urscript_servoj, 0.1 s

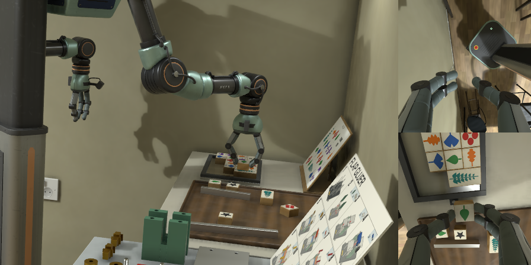R joints 10 14 80 13 -90 48, 471 -335 79, 0 0 -100, 64 -77 0, 31, tips 0 -24 145, 12 23 147, -12 24 146. L joints -36 -3 129 -3 -93 33, 221 230 118, 0 0 -100, -82 -58 0, 25, tips 0 22 145, 12 -21 146, -12 -21 146. Torso joints 894. Base. Camera -864 -1630 560, 65 73 -21, 76 -64 9
servoj([0.1797, 0.2377, 1.3886, 0.2301, -1.5739, 0.8358]) # right
rq_move(193) # right
set_thumb([0.000, -0.024, 0.145]) # right
set_index([0.012, 0.023, 0.147]) # right
set_middle([-0.012, 0.024, 0.146]) # right
servoj([-0.6366, -0.0603, 2.2554, -0.0522, -1.6204, 0.5746]) # left
rq_move(204) # left
set_thumb([0.000, 0.022, 0.145]) # left
set_index([0.012, -0.021, 0.146]) # left
set_middle([-0.012, -0.021, 0.146]) # left
set_torso([0.894])
set_base([0.000, 0.000, 0.0000])

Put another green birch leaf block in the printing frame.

servoj([0.1520, 0.1036, 1.4370, 0.0995, -1.5917, 0.8459]) # right
rq_move(222) # right
set_thumb([0.000, -0.015, 0.142]) # right
set_index([0.012, 0.014, 0.144]) # right
set_middle([-0.012, 0.018, 0.144]) # right
servoj([-0.6367, -0.0588, 2.2553, -0.0505, -1.6202, 0.5756]) # left
rq_move(203) # left
set_thumb([0.000, 0.023, 0.145]) # left
set_base([0.000, 0.000, 0.0001])
